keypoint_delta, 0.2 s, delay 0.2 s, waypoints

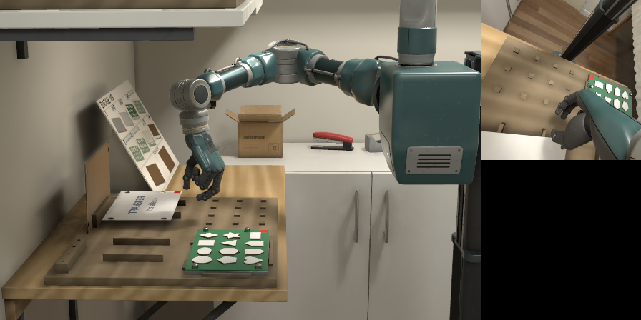R -108 481 1780, -44 88 17, 81 47 -34, 27, tips 15 26 125, 24 68 125, 6 67 125, -10 40 66, -21 39 59. Base. Camera 571, 0 23 97, 100 1 0

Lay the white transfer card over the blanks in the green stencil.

R478522579466477452455482480t500505499i500498500m500497499r500500500l500500500 B500500500
